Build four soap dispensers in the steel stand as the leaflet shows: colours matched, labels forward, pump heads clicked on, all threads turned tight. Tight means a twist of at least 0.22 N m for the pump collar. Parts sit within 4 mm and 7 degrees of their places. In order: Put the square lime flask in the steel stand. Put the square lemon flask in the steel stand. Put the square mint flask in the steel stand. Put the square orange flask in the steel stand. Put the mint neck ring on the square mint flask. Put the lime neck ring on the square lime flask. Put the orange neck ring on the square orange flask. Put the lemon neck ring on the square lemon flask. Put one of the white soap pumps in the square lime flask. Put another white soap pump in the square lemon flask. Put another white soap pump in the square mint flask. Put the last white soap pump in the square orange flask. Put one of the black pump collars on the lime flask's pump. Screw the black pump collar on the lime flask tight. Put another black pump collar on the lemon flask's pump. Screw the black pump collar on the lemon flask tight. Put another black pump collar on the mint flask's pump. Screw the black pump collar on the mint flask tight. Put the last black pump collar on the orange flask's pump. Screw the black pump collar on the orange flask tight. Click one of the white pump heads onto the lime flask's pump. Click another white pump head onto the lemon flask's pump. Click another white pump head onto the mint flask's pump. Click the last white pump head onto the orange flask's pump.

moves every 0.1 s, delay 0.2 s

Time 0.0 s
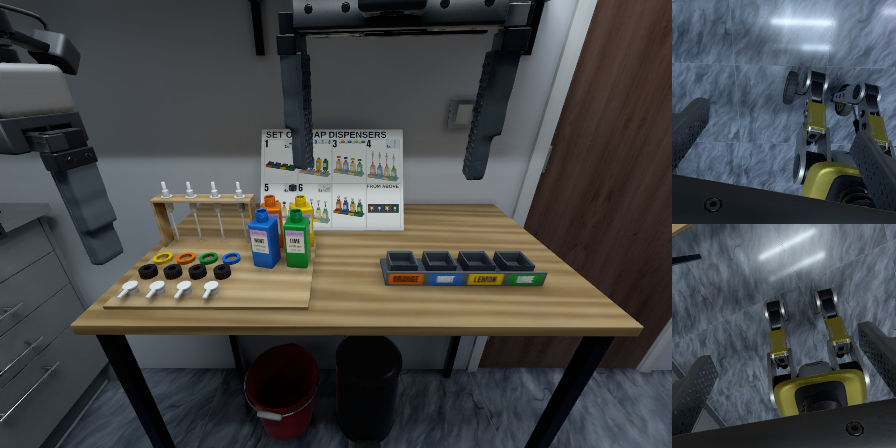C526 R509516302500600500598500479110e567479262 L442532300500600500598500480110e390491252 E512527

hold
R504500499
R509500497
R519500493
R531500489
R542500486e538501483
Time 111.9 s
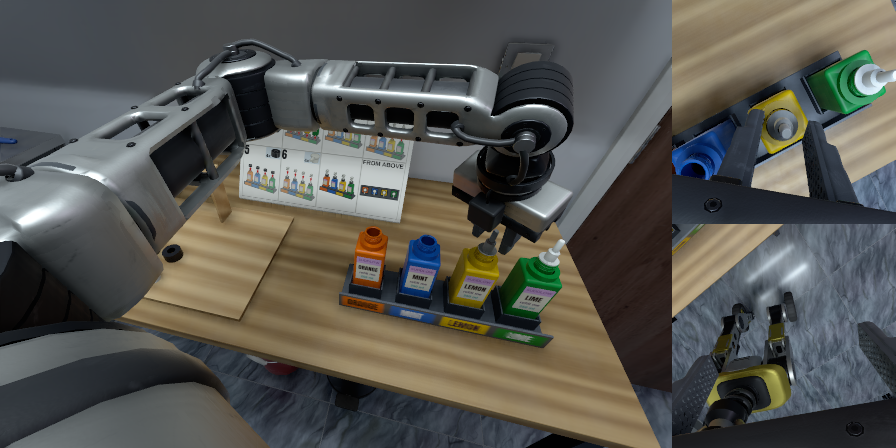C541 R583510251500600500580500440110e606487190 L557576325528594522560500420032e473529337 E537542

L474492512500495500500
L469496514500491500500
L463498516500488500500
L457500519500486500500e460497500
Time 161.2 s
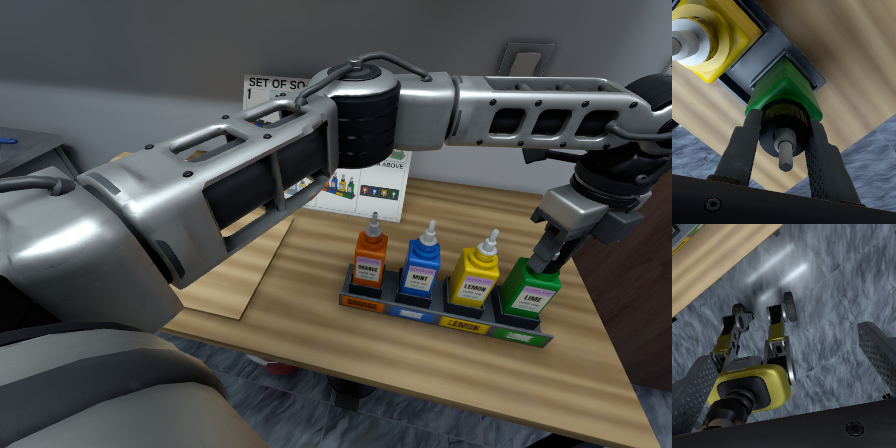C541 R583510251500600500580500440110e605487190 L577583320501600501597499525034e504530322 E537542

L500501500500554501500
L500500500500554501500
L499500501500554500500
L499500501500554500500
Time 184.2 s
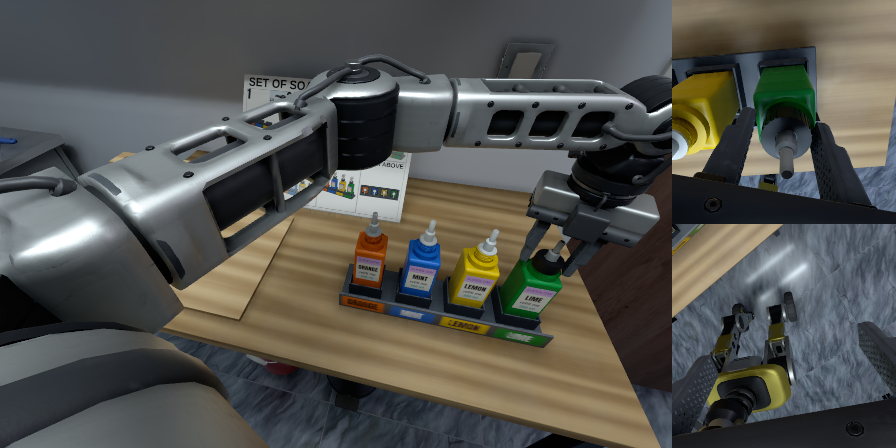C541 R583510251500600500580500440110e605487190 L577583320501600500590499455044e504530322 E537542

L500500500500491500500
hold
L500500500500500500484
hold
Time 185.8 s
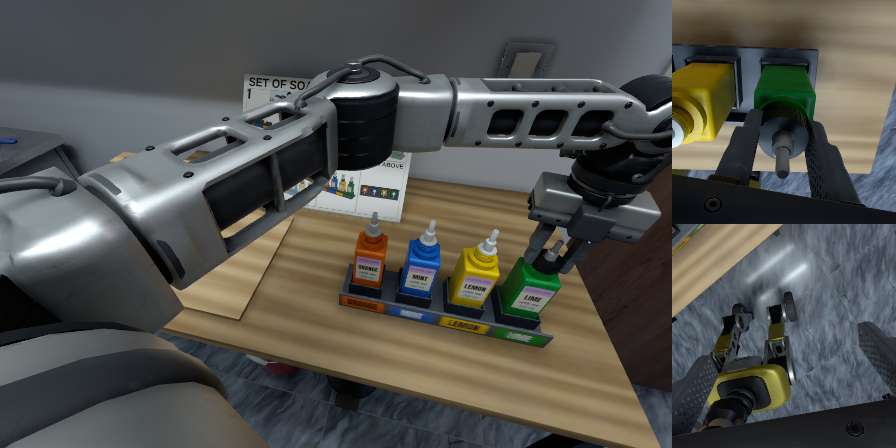C541 R583510251500600500580500440110e605487190 L577583320501600499589499455033e504530322 E537542

L500500500500493500504
hold
hold
hold
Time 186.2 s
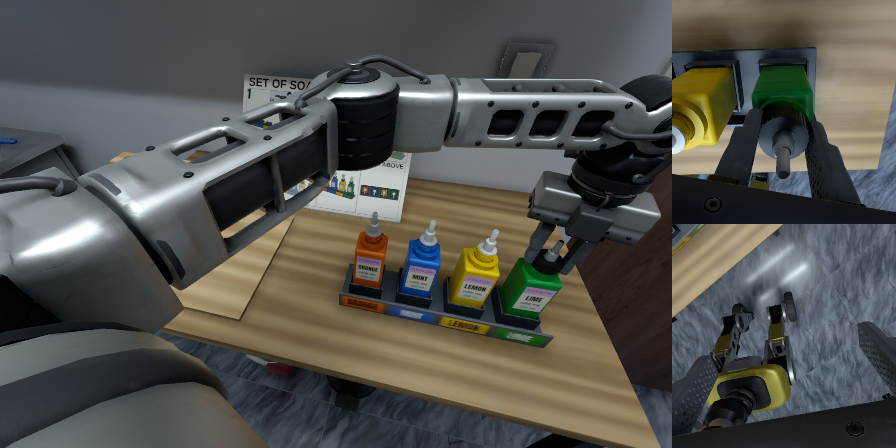C541 R583510251500600500580500440110e605487190 L577583320501600499588499453034e504530322 E537542

L500500500500508500500
L500500500500516500500
L500500500500519500500
L500500500500519500500
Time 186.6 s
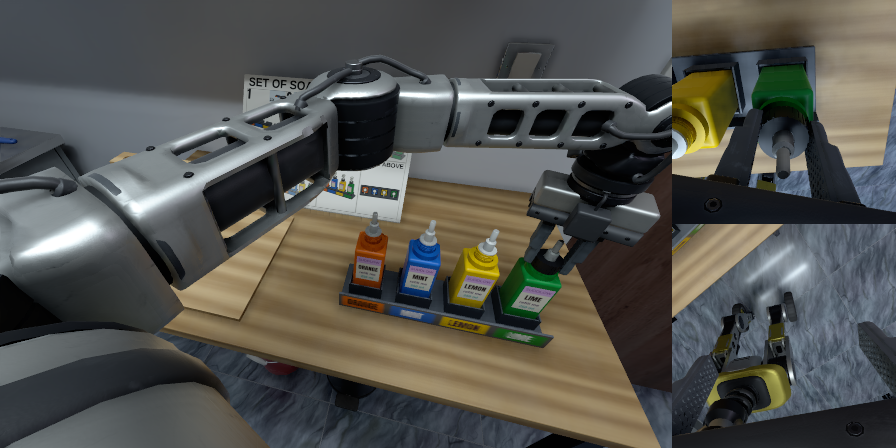C541 R583510251500600500580500440110e605487190 L577583320501600499584499446034e504530322 E537542

L499500500500513500500
hold
hold
hold
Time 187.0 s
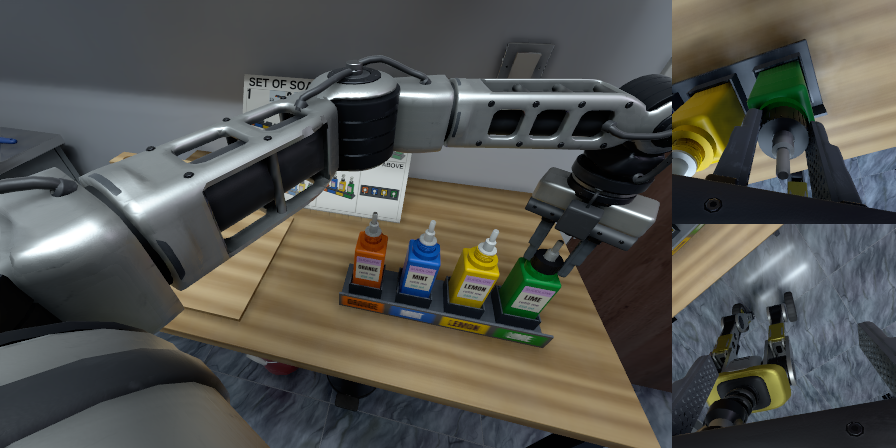C541 R583510251500600500580500440110e605487190 L577583320501600499571499430035e504530322 E537542

L500500500500508500500
L500500500501515500500
L500500500501511500500
L500500500500504500500
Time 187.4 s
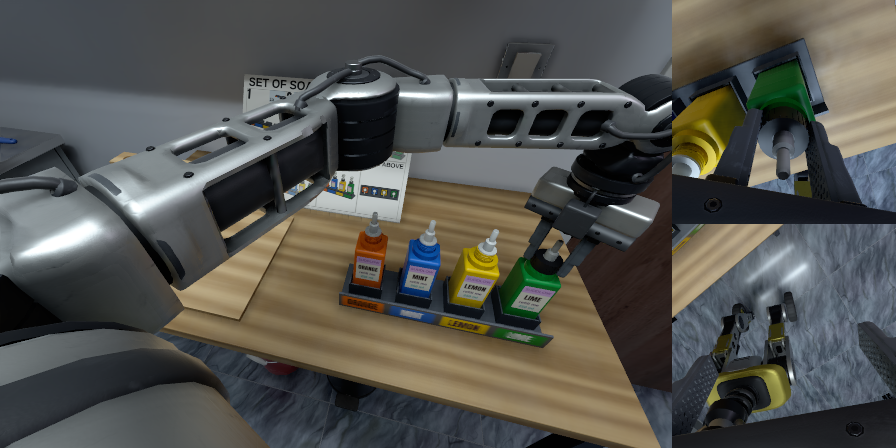C541 R583510251500600500580500440110e605487190 L577583320501600499566499424035e504530322 E537542

hold
hold
L500500500500505500500
L500500500500509500500
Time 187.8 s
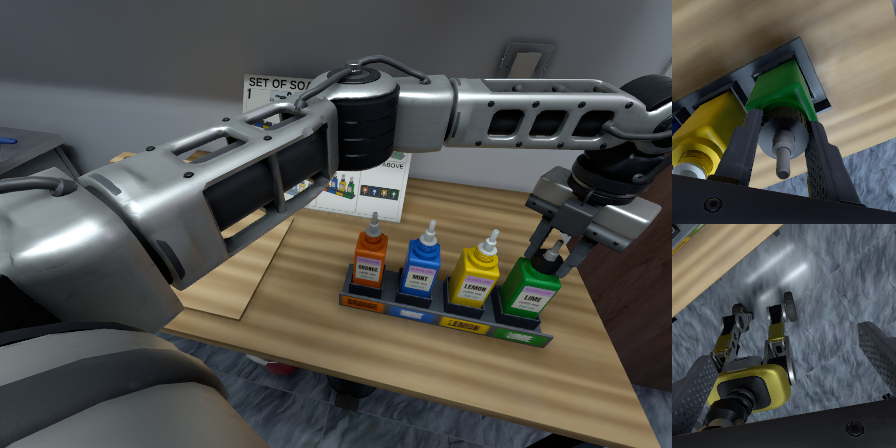C541 R583510251500600500580500440110e605487190 L577583320501600499560499420034e504530322 E537542

L500500500500507500500
hold
L499500500
hold
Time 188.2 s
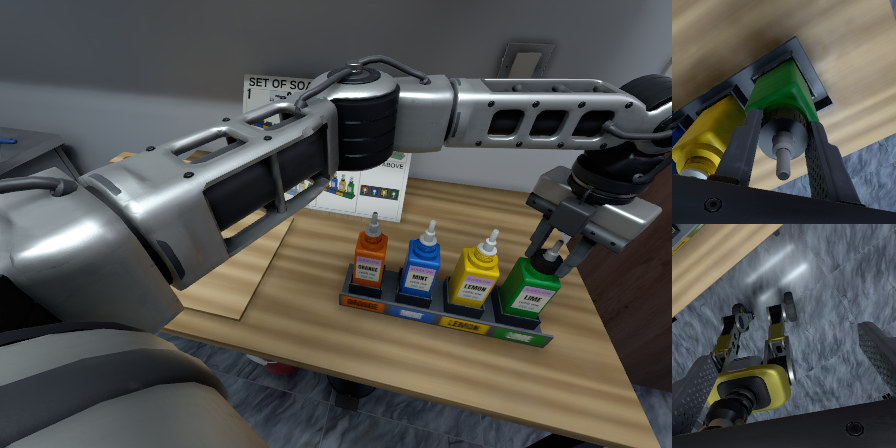C541 R583510251500600500580500440110e605487190 L577583320501600499554499416034e504530322 E537542

L499500500500501500514
hold
hold
hold
L500499500
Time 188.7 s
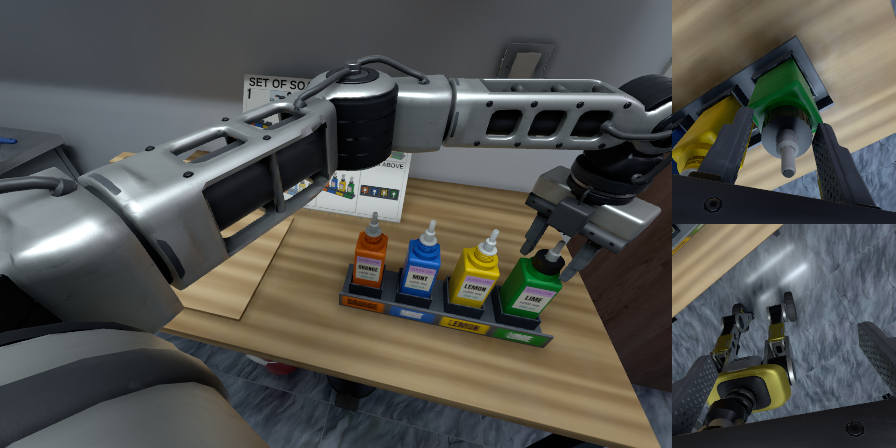C541 R583510251500600500580500440110e606487190 L577583320501600499554499416048e504530322 E537542

L500494500
L500487500
L497476501
L492468501500499500500
L483469503500496500500
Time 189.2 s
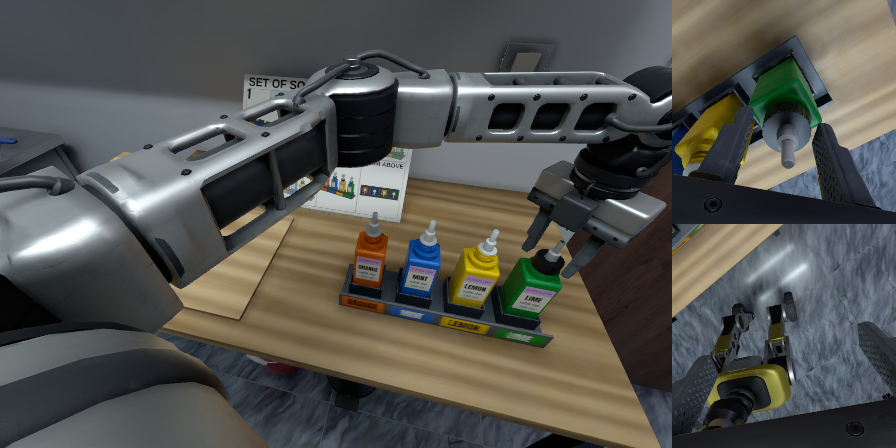C541 R583510251500600500580500440110e605487190 L577581320501600499553499415048e504529322 E537542

L473476506500494500500
L461485509500491501500
L453492510500488501500
L449497510499487500500
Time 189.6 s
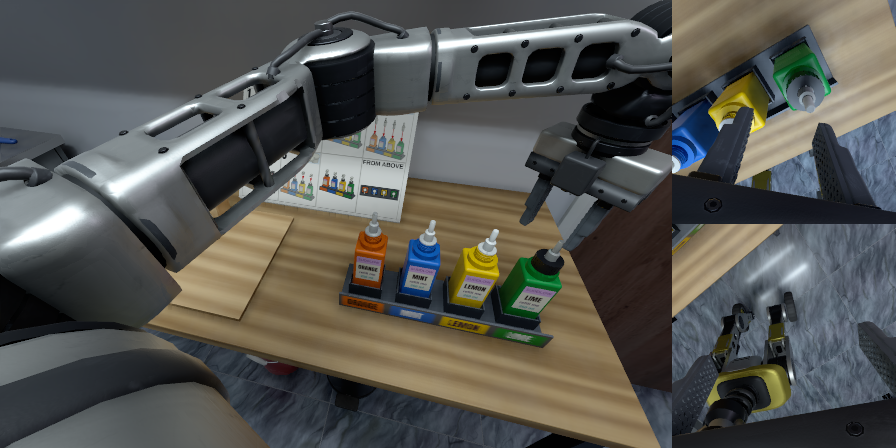C541 R583510251500600500580500440110e605487190 L569568321501600500558499418048e497523326 E537542

L448499510499487500500
L447501511499487501500
L448501511500487501500
L448501510500487501500
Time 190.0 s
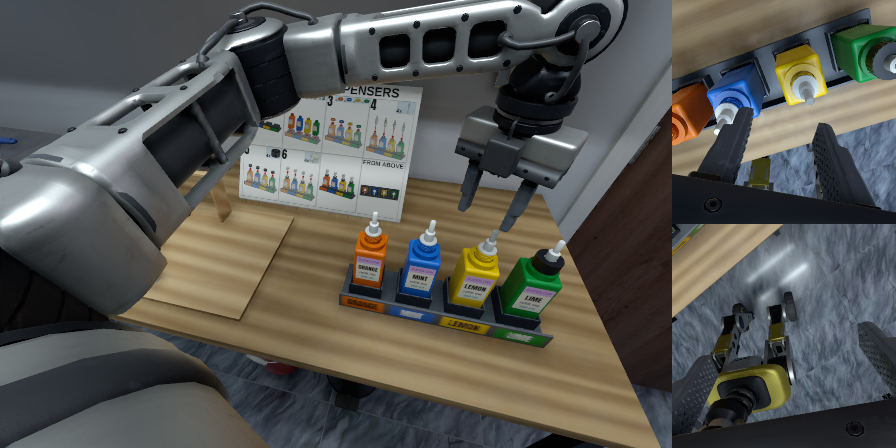C541 R583510251500600500580500440110e606487190 L548565326502600500572499431048e476523335 E537542

L447500510499487501500
L447501511499487501500
L448502511500488501500
L449505510500489501500
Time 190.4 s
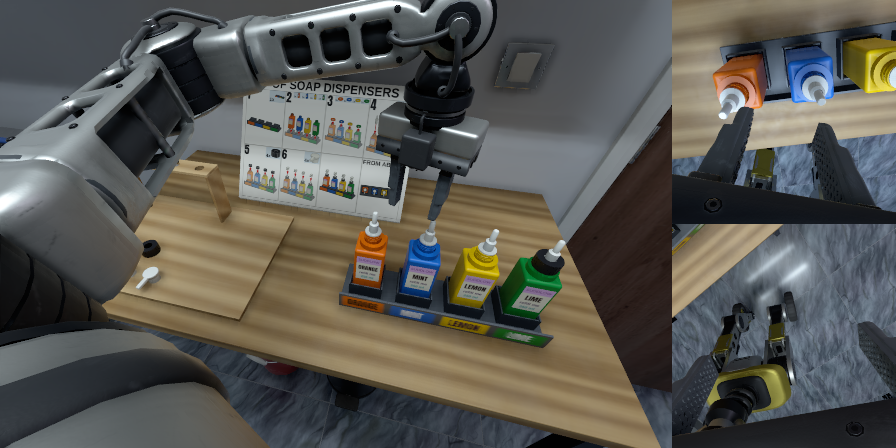C541 R583510251500600500580500440110e605487190 L524565330501600500584499446048e453524338 E537542

L449508510499490500500e448503484
L449512511499488500500e450504480
L451515510500486501500
L451518510500486501500
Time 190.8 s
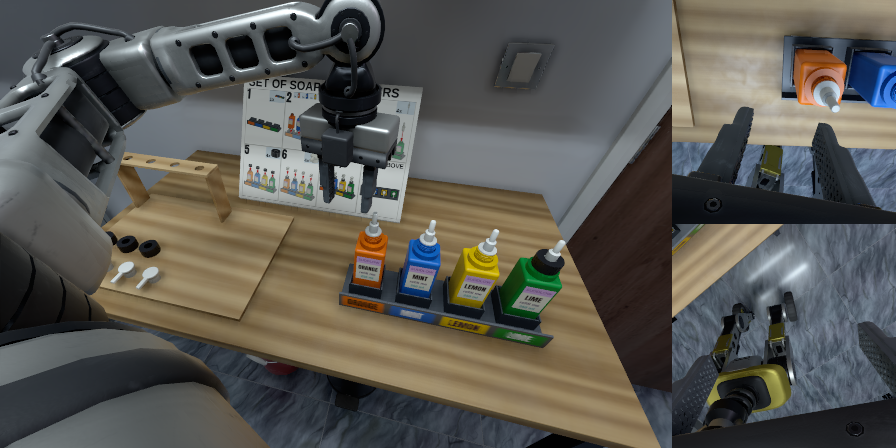C541 R583510251500600500580500440110e605487190 L501568335501600500592499462048e430527333 E537542

L452518510500487501500
L452519510500488501500
L452519510500489500500
L452519510500489500500
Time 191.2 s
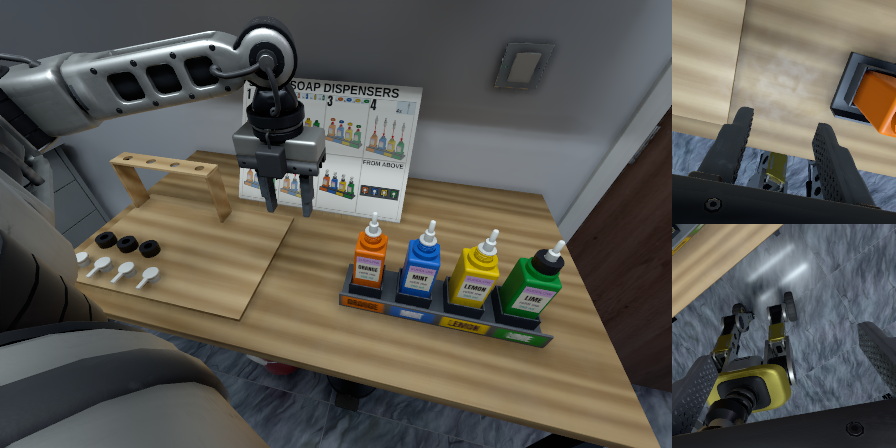C541 R583510251500600500580500440110e606487190 L479575339501600500598499482048e410530321 E537542

L452519509500488501500
L452519510500488501500
L452519510500488500500
L451519510500488500500e484501472
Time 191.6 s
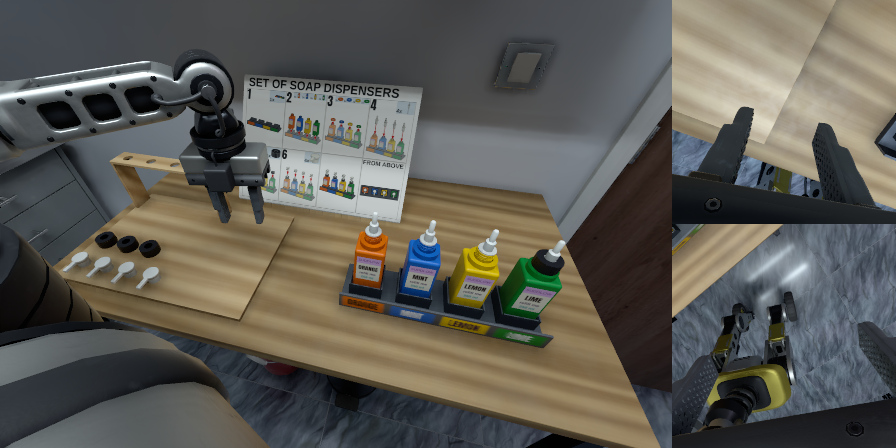C541 R583510251500600500580500440110e606487190 L458584343501600500600499500048e396532306 E537542

L451519510500488500500e487503476
L452519510501489500500
L452519510501489501500
L452519509500488501500
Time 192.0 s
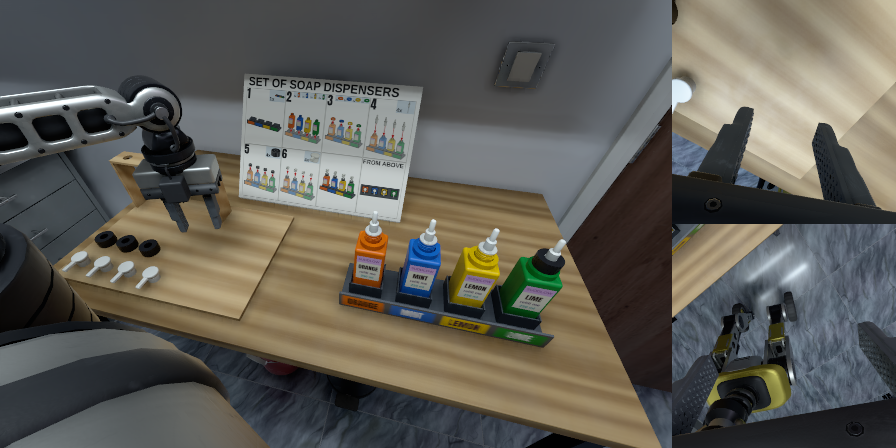C541 R583510251500600500580500440110e605487190 L436592348501600499598499518048e389532293 E537542

L453519509500488500500
L457517509500489500500e497503494
L463514508500491501500
L474510506501494501500
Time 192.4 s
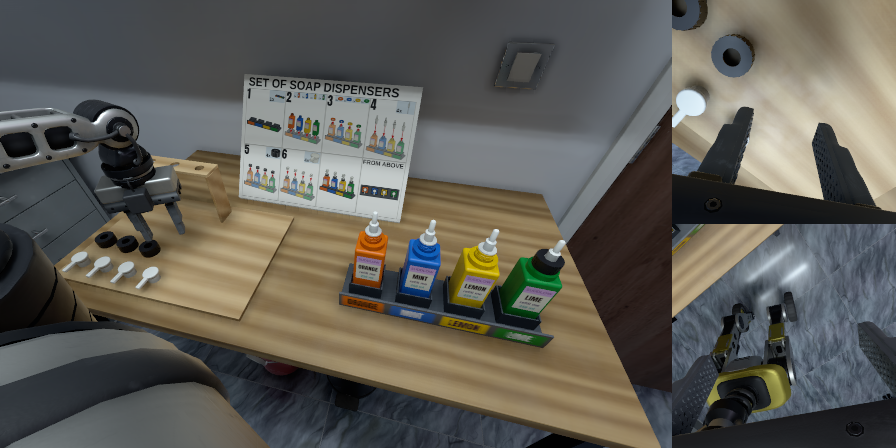C541 R583510251500600500580500440110e605487190 L415601352501600500594499535048e387531287 E537542

L484507503501496501500
L493503501
L498500501500500500500
hold
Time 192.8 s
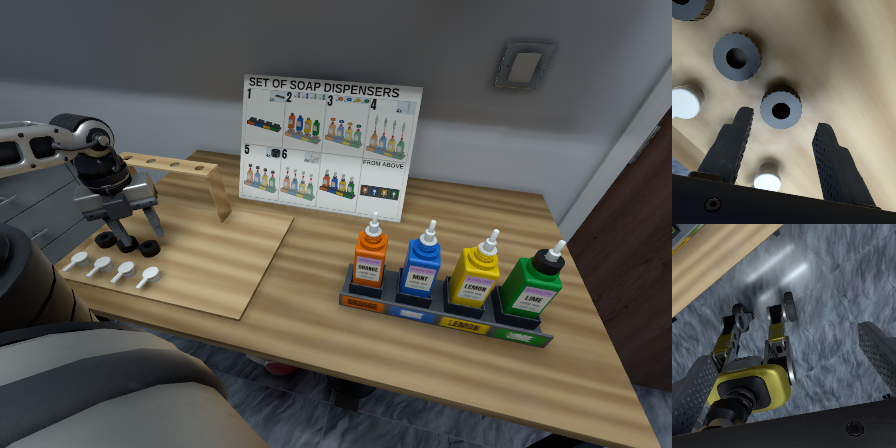C541 R583510251500600500580500440110e605487190 L402606354500600500589500545048e387532287 E537542

L501500500
hold
L500504500
L500509500
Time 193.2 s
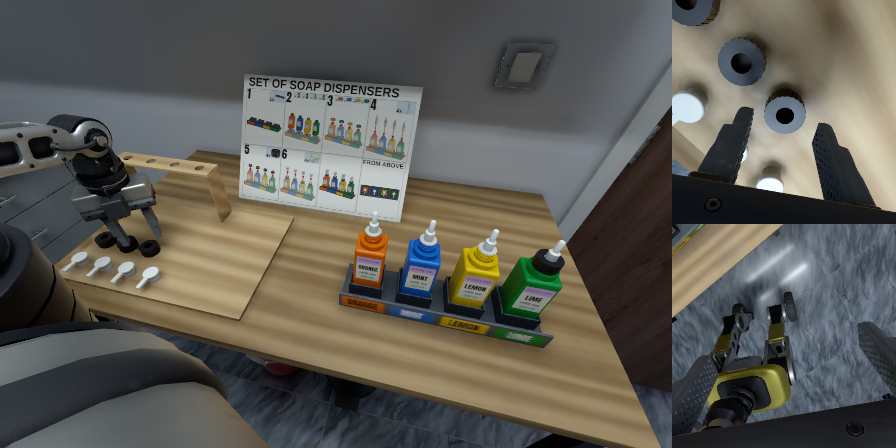C541 R583510251500600500580500440110e605487190 L402606354500600500589500545048e387532287 E537542

L500515500
L500517500
L500515500
L500511500
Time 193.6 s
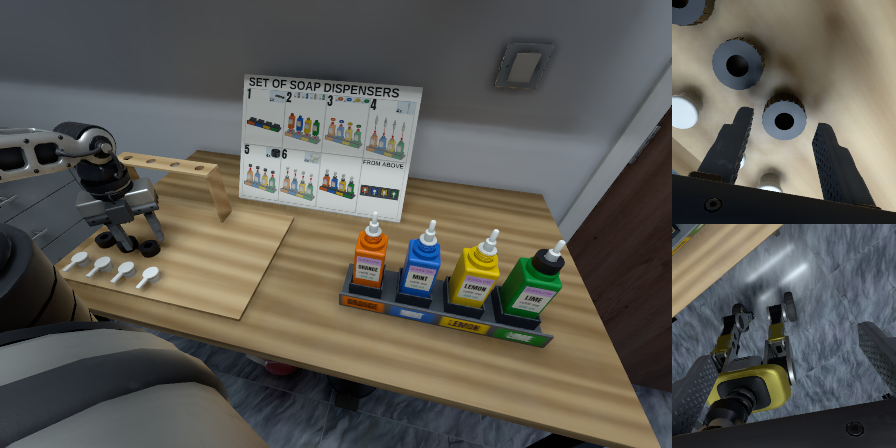C541 R583510251500600500580500440110e605487190 L402609354500600500589500545048e387532288 E537542

L500506500
hold
hold
L500500500500500500475
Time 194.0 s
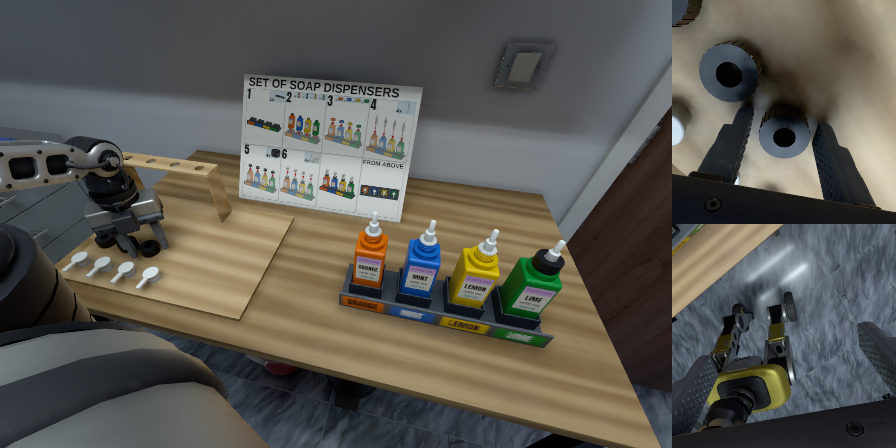C541 R583510251500600500580500440110e605487190 L402615355500600500589500545048e388532290 E537542

hold
hold
hold
hold
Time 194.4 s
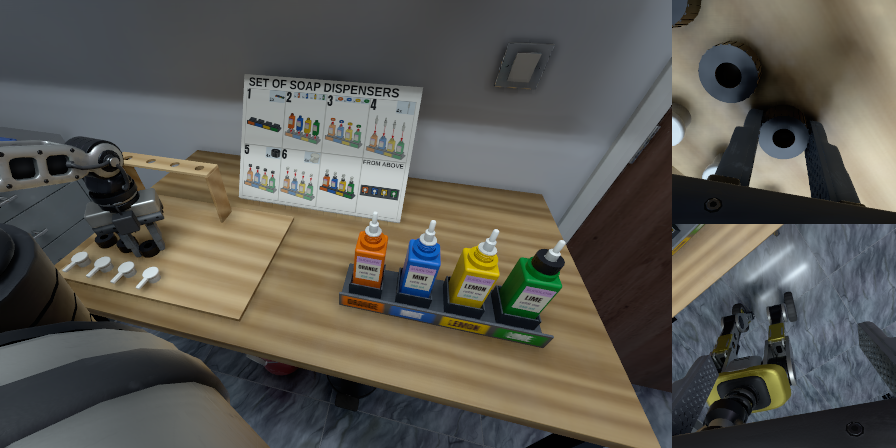C541 R583510251500600500580500440110e605487190 L402615355500600500589500545034e388532290 E537542

hold
L501494500
L502488500
L508482498500498500500e497502495
L517479496500496500500
L530479494500492500500
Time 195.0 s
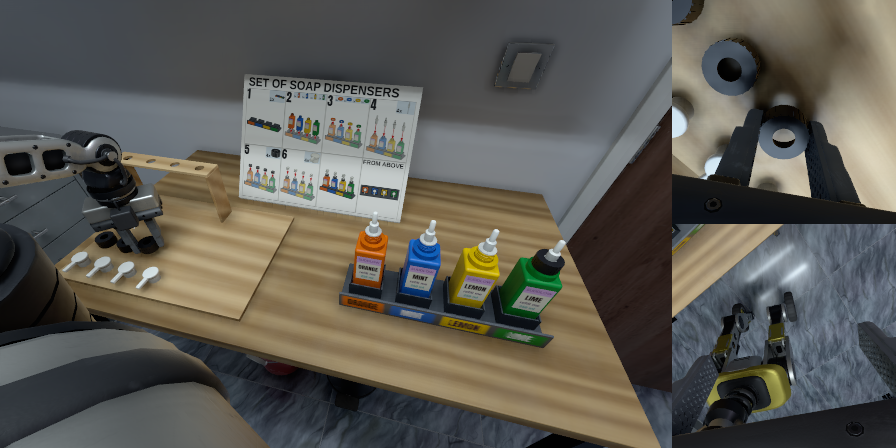C541 R583510251500600500580500440110e605487190 L403612355500600500589500545034e387531289 E537542

L540480492499489500500
L545481492499488500500
L547481491500488500500e503503511
L548481490500487500500
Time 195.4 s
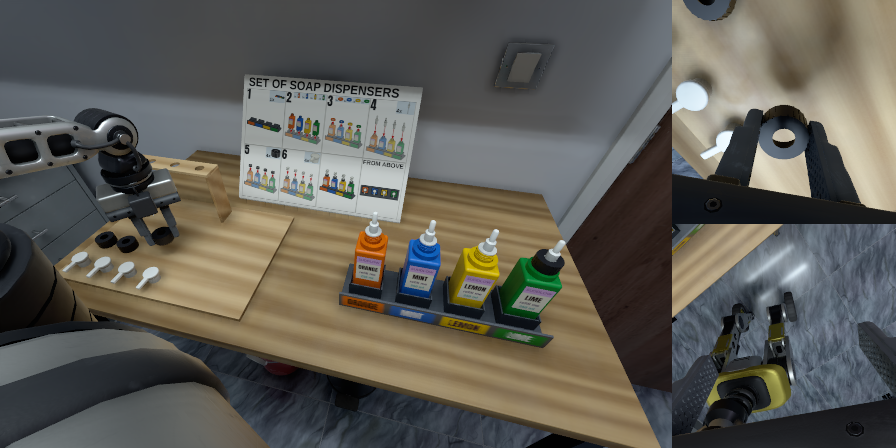C541 R583510251500600500580500440110e605487190 L415603352500600500584500555034e387531288 E537542

L548481491500487499500
L547481491500488499500
L547480491500488500500
L548480491500487500500
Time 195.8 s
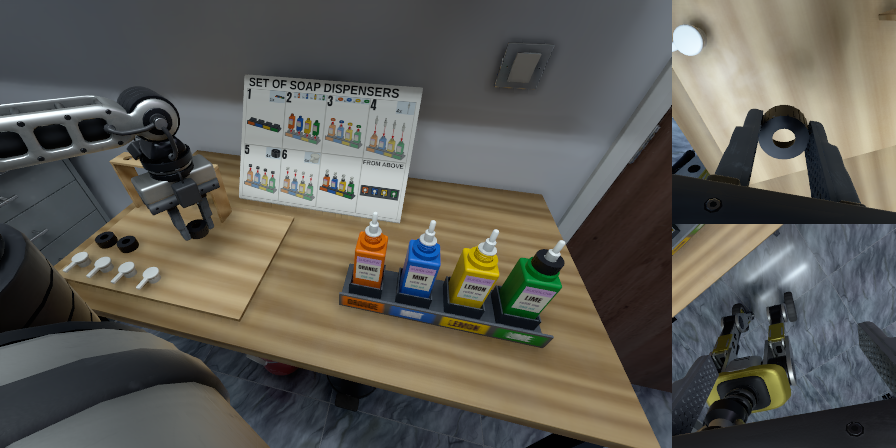C541 R583510251500600500580500440110e605487190 L439593348500600500570500571034e389532294 E537542

L548481491500487499500
L547481491500488499500
L547481490499488500500
L547481490499487500500
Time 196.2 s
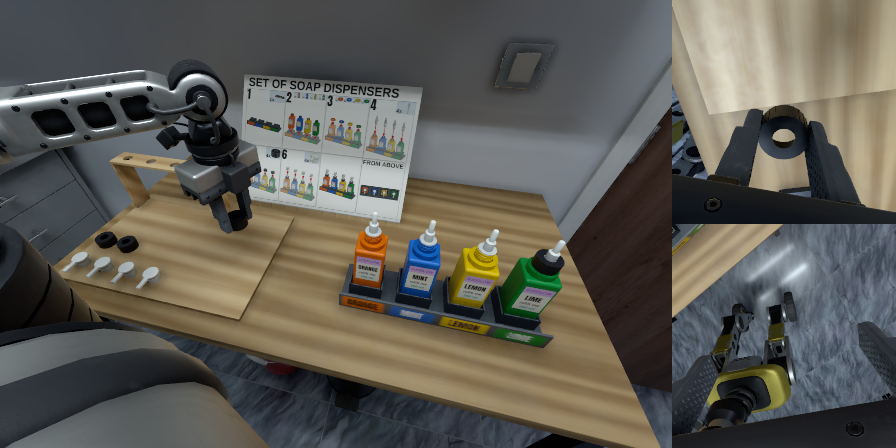C541 R583510251500600500580500440110e605487190 L460585344500600501555500583034e396532306 E537542

L548481491500487500500
L547481491500488500500e538492530
L547481491500487499500e540489527
L547481491500486499500
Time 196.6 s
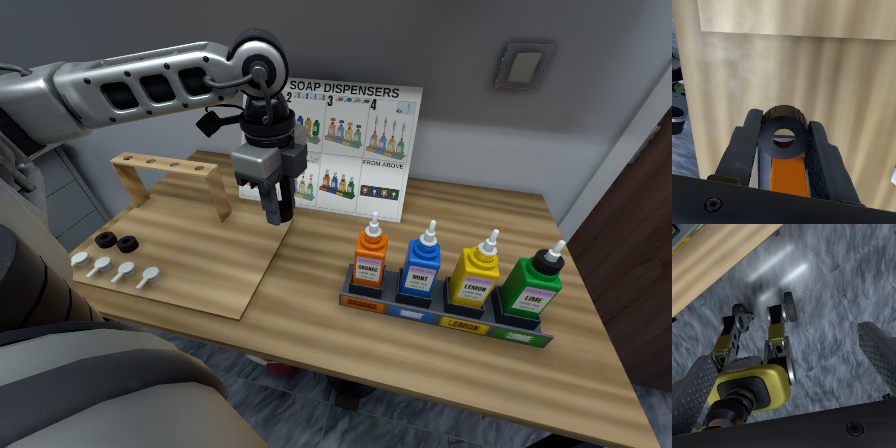C541 R583510251500600500580500440110e605487190 L481576339499600500539500592034e410531321 E537542

L546483491500486500500
L547486491500487500500
L548489490500488500500
L549492490501488499500
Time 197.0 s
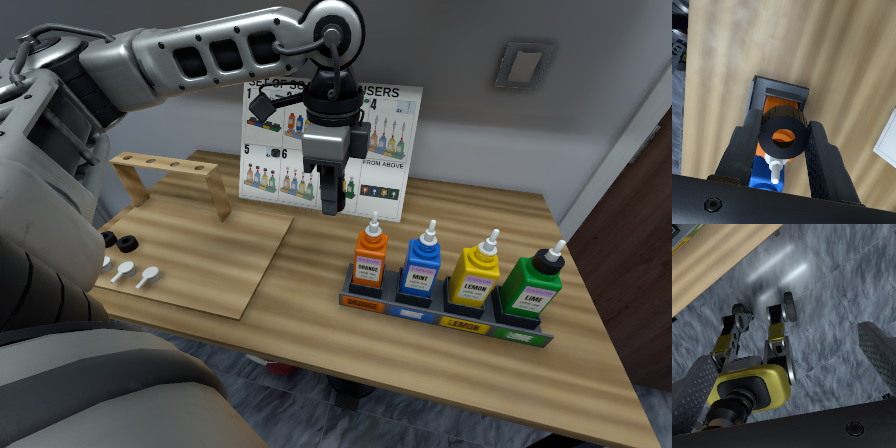C541 R583510251500600500580500440110e605487190 L502568335500600500519500598034e428527332 E537542

L550496490501488499500
L550499490500487499500e549491503
L551501490500486500500
L551502490500487500500
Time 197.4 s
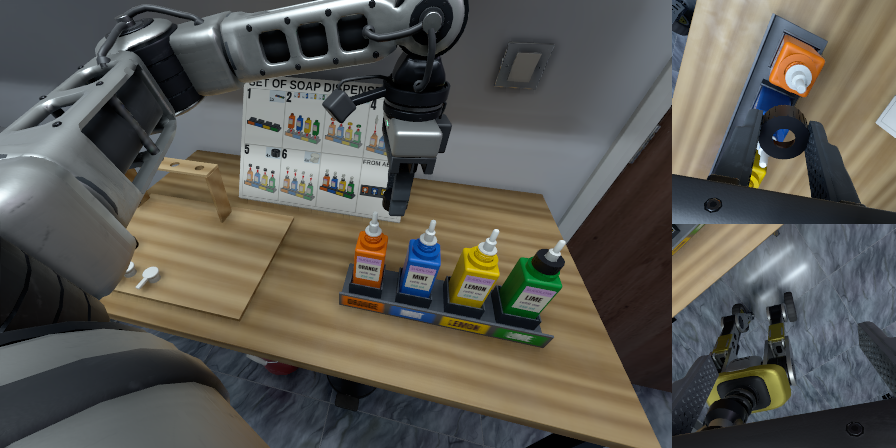C541 R583510251500600500580500440110e605487190 L524565331500600500500500600034e451523337 E537542

L550504490500488499500
L545504491501489499500
L538504493501491499500
L527504495500493499500
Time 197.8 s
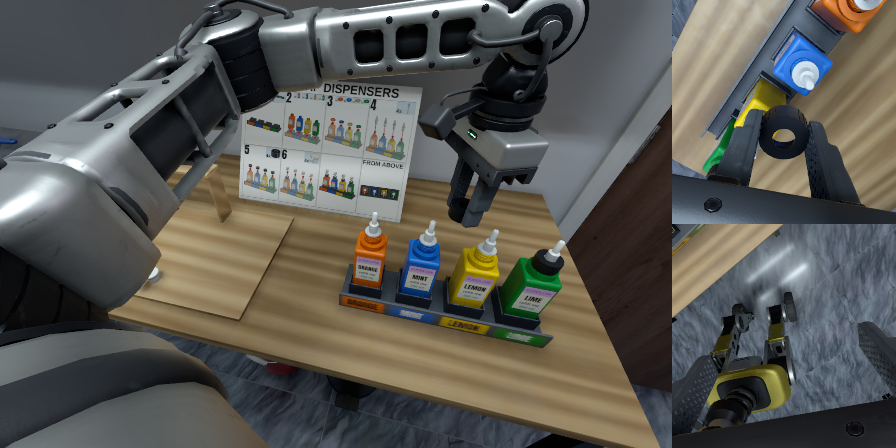C541 R583510251500600500580500440110e605487190 L543566327499600499482501598034e473521336 E537542

L516503497500496500500
L507501499500498500500
hold
hold
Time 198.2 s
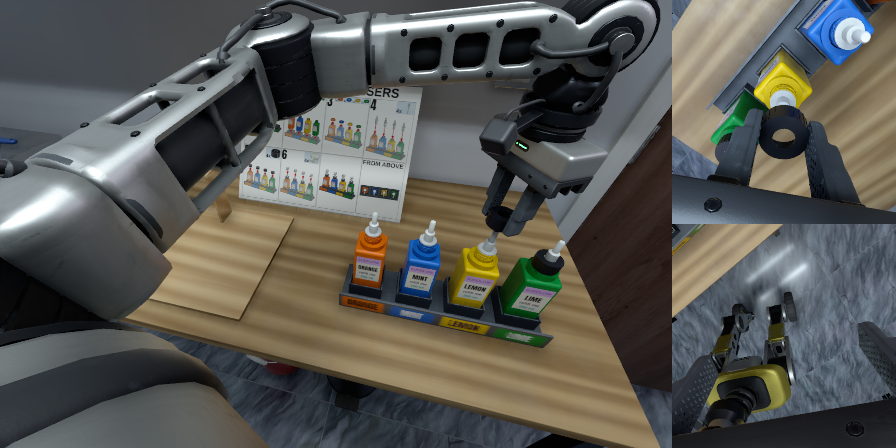C541 R583510251500600500580500440110e605487190 L557567325499600500471500596034e485521332 E537542

L499505500
L499510500
L500512500
L500514500
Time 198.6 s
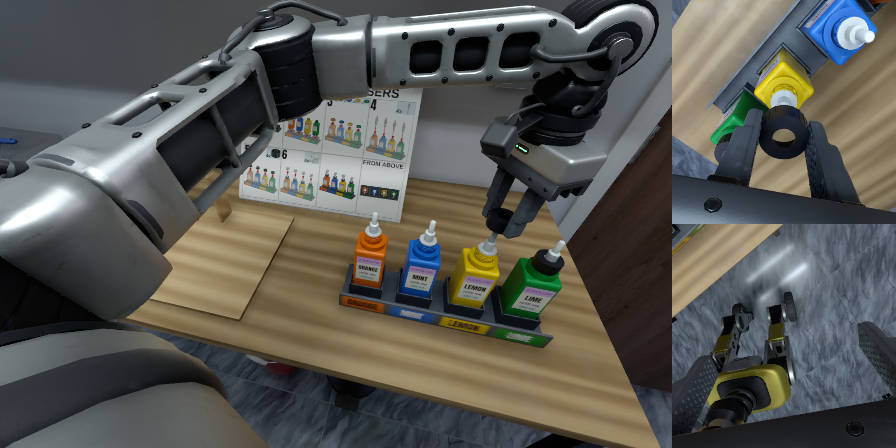C541 R583510251500600500580500440110e606487190 L556569325500600500471500596034e486522332 E537542

L500515500
L500514500
L500514500
L500514500
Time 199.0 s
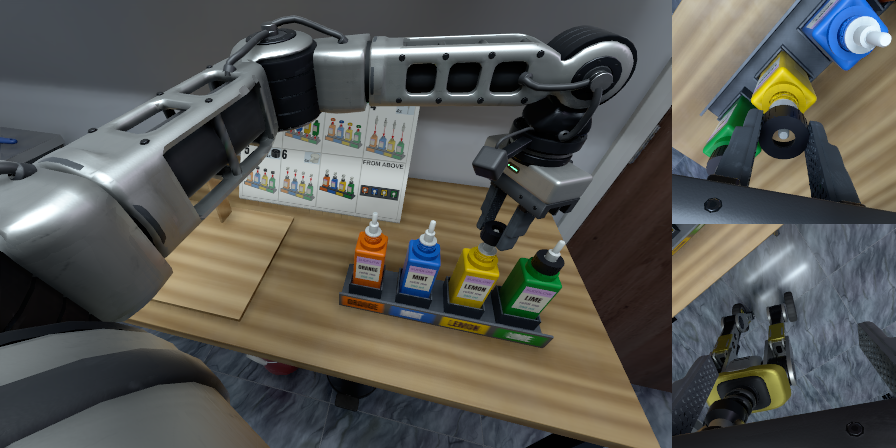C541 R583510251500600500580500440110e606487190 L557575325500600500471500596034e485525333 E537542

L500512500
L500510500
L499506500
hold
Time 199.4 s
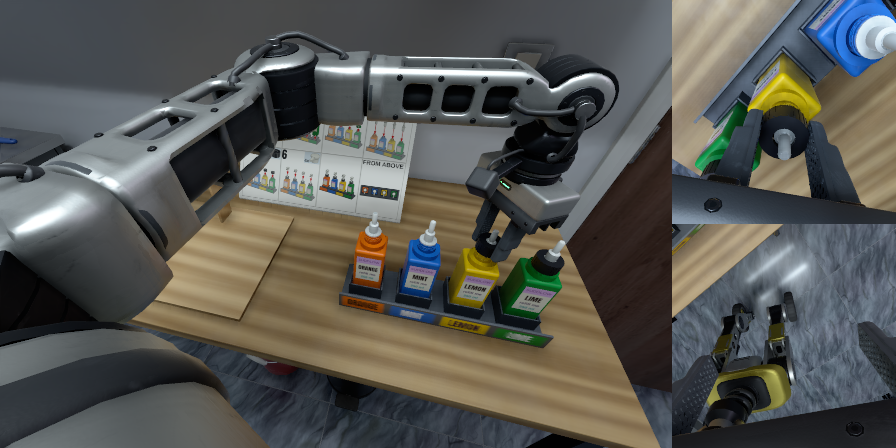C541 R583510251500600500580500440110e606487190 L557581324500600500471500596034e485527333 E537542

L500501500
hold
L500501500500504500504
L500501500500521500500
L500501500500539500500
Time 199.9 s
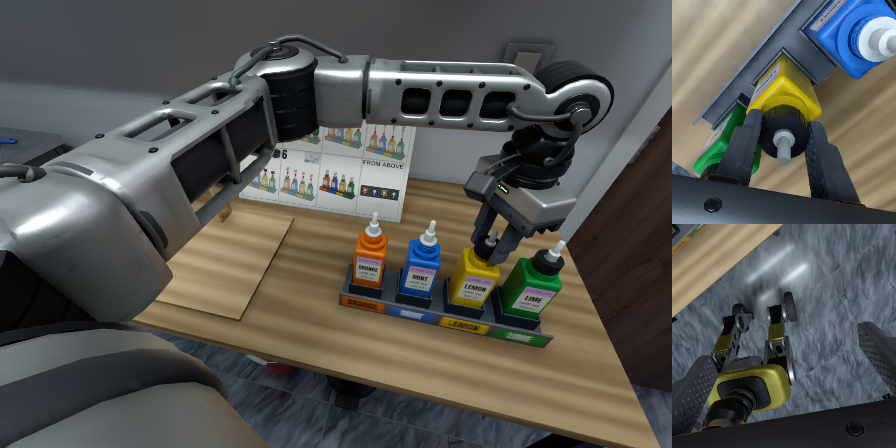C541 R583510251500600500580500440110e606487190 L557581324500600500471500596034e485528333 E537542

L500501500500547500500
L500501500500549500500
L500501500500550500500
L500501500500550500500
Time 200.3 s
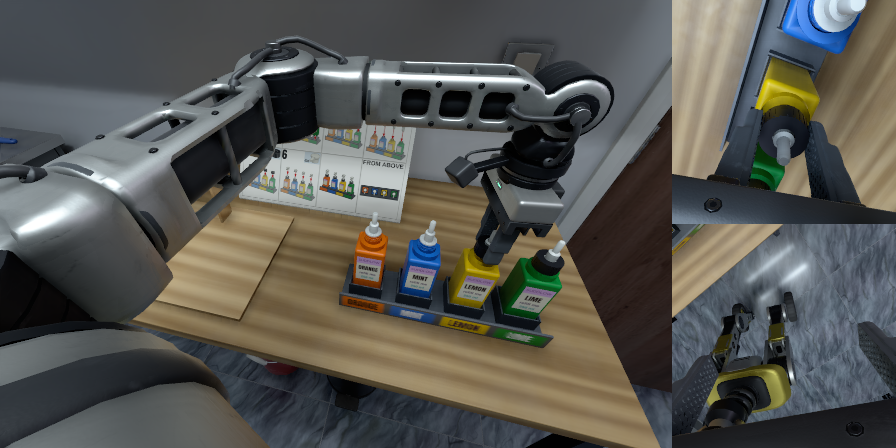C541 R583510251500600500580500440110e606487190 L556581324500600500519500598034e485529333 E537542

L500501500500549500500
L500501500500549500500
L500501500500549500500
L501501500500549500500
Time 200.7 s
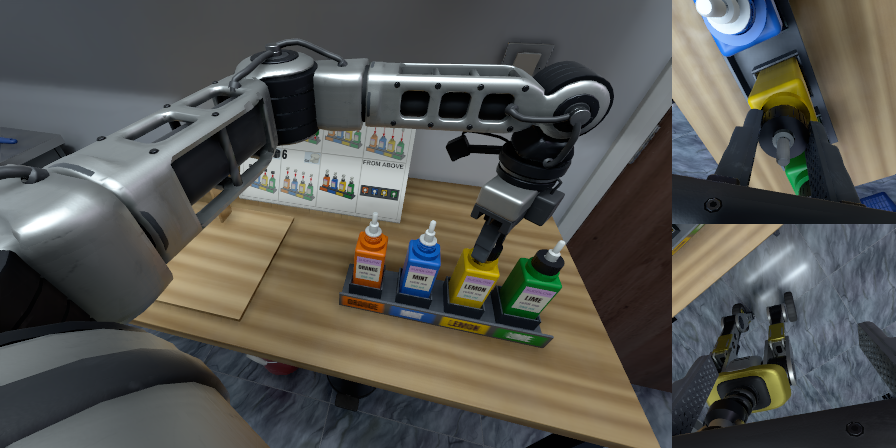C541 R583510251500600500580500440110e606487190 L556581324500600500575500566034e485529333 E537542

L501501500500549500500
L500501500500549500500
L500501500500549500500
L500501500500549500500
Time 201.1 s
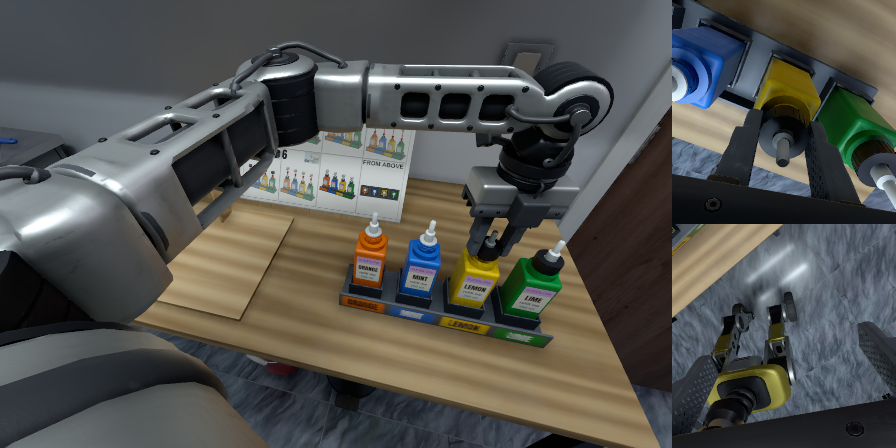C541 R583510251500600500580500440110e606487190 L557582324500600500600500497034e485530333 E537542

L500501500500549500500
L500501500500549500500
L500501500500549500500
L500501500500545500500
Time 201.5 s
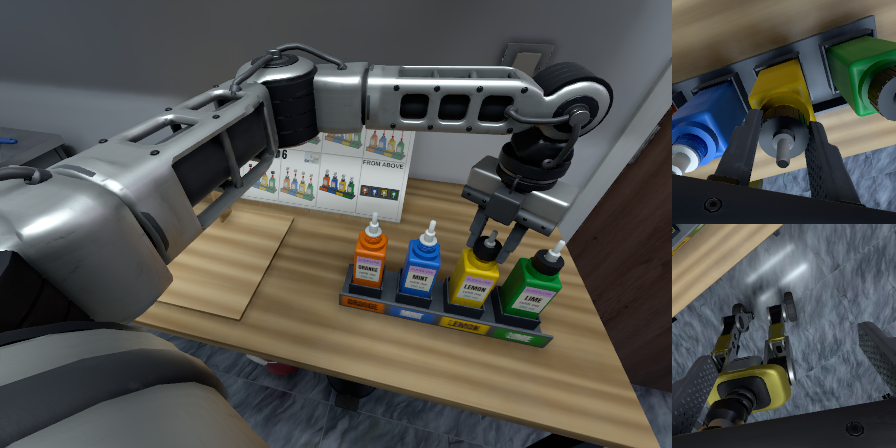C541 R583510251500600500580500440110e606487190 L556582324500600500564500423034e485530333 E537542

L500501500500528500500
hold
hold
hold
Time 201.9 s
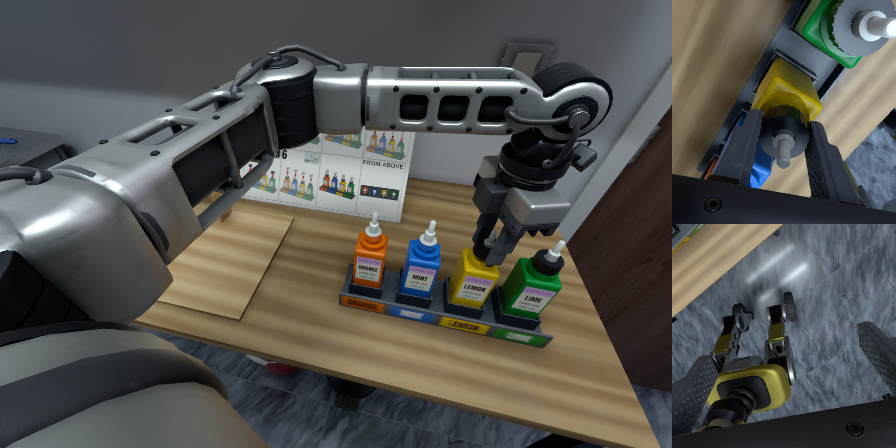C541 R583510251500600500580500440110e606487190 L556582324500600500508500400034e485531333 E537542

L500501500500500500510
hold
hold
hold
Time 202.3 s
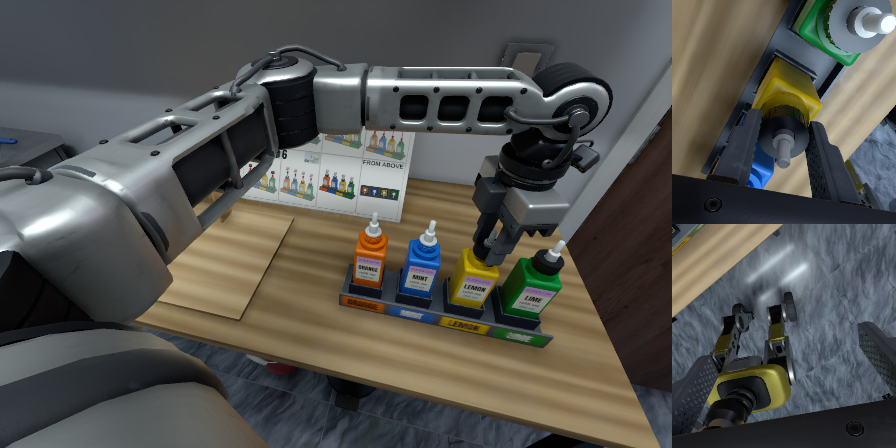C541 R583510251500600500580500440110e606487190 L556582324500600500507500400035e485531333 E537542

L501500500500487500500
L501500501500465500500
L500500500500451500500e499496500
L500500500500447500500
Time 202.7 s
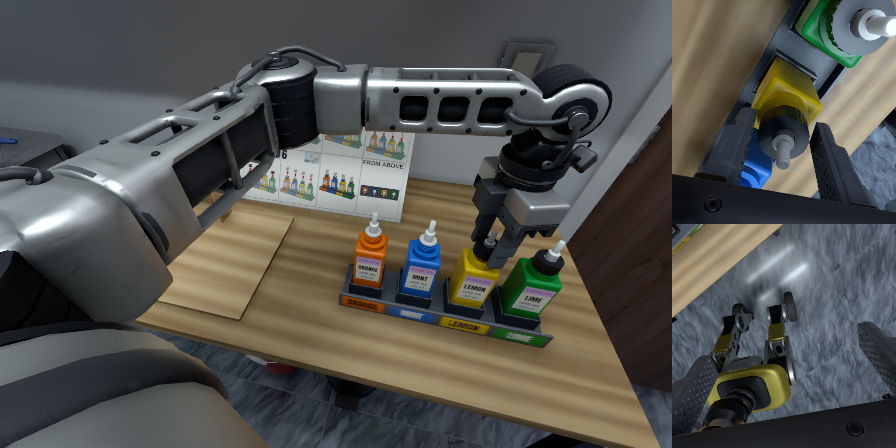C541 R583510251500600500580500440110e606487190 L556582324500600500510500400044e485531333 E537542

L500499500500447500500
L500499500500447500500
L500500500500446500500
L500500500500446500500
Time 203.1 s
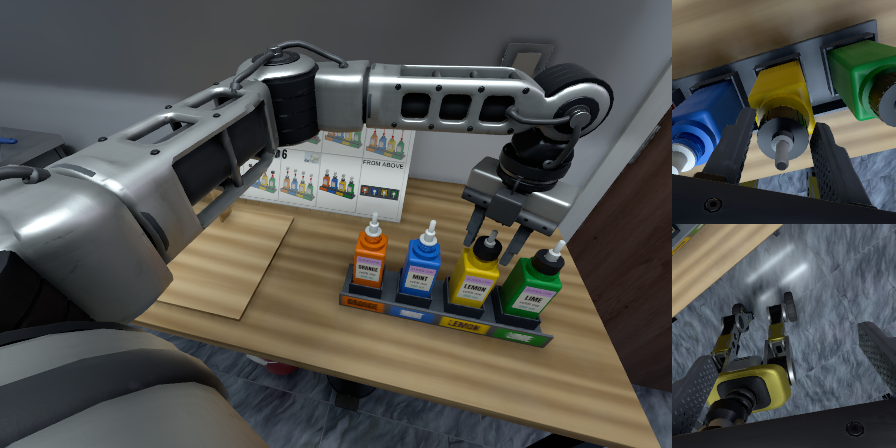C541 R583510251500600500580500440110e606487190 L557582325500600500574500432044e485529333 E537542

L500500500500446500500
L500500500500446500500
L500500500500447500500
L500500500500447500500
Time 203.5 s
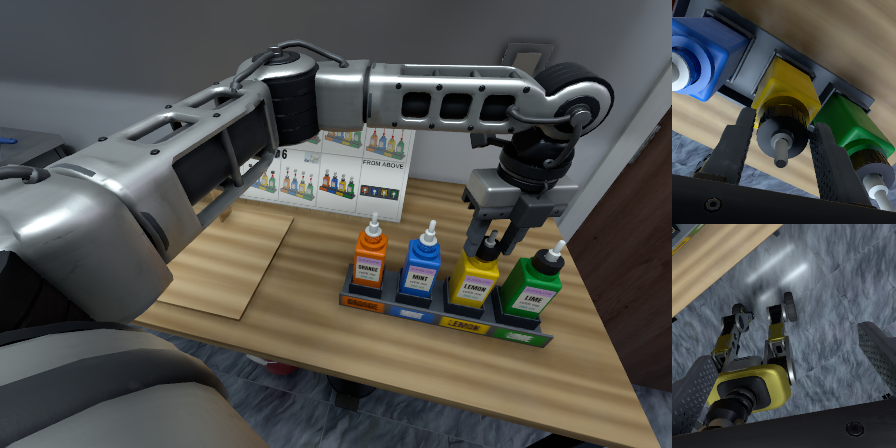C541 R583510251500600500580500440110e605487190 L557582325500600500598500518044e485529333 E537542

L500500500501446500500
L500500500501446500500
L500500500500447500500e499496500
L500500500500447499500
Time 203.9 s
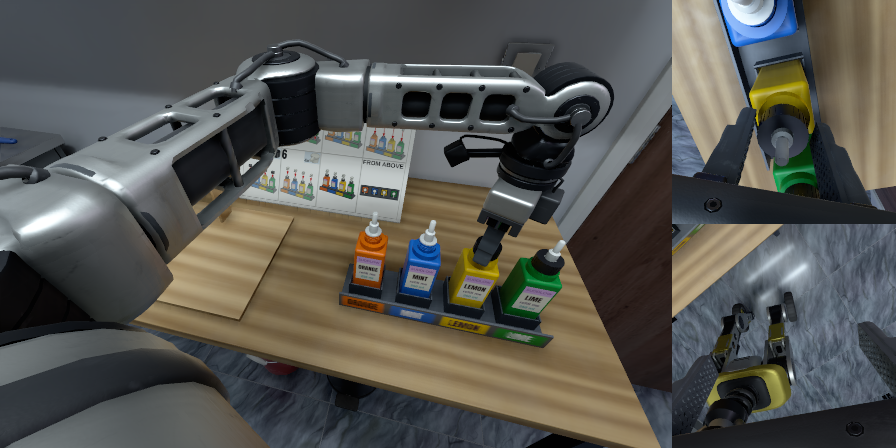C541 R583510251500600500580500440110e605487190 L557582325500600500554500584044e485529333 E537542

L500500500501446500500
L500499500500446500500
L500499500500446500500
L500500500500446500500
